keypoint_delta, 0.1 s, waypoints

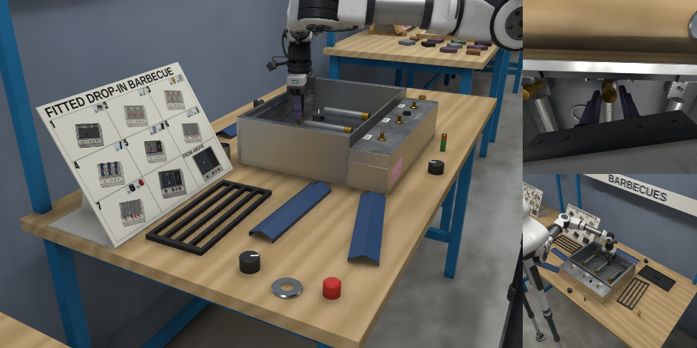R 98 462 1415, 0 100 -1, 27 1 96, 32. Base. Camera 543, -1 42 91, 100 2 0

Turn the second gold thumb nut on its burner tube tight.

R499500499526499500475499501 B500500500
